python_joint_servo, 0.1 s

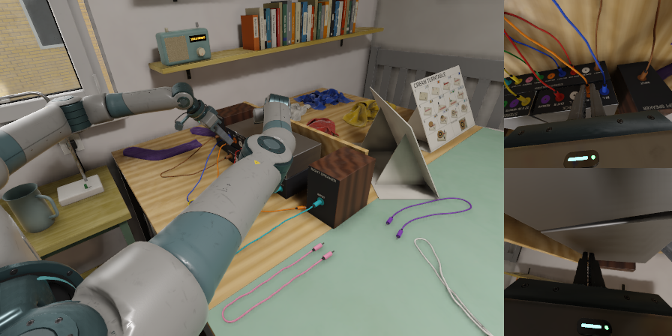R joints 83 -7 -69 25 83 -35 -19, 966 123 175, 65 55 -52, -65 76 -1, 3. L joints 87 39 -87 82 73 -59 27, 830 223 129, 53 -20 -82, 35 94 0, 10. Torso joints 666. Base. Camera 98 -420 595, 69 50 -53, 56 -83 -7
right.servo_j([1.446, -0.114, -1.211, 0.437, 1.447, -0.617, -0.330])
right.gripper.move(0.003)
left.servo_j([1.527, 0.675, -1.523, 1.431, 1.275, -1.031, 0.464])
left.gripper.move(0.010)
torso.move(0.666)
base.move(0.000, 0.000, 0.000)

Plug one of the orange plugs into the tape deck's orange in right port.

right.servo_j([1.444, -0.160, -1.188, 0.331, 1.483, -0.643, -0.415])
right.gripper.move(0.007)
left.servo_j([1.524, 0.661, -1.520, 1.402, 1.282, -1.025, 0.447])
left.gripper.move(0.000)
torso.move(0.665)
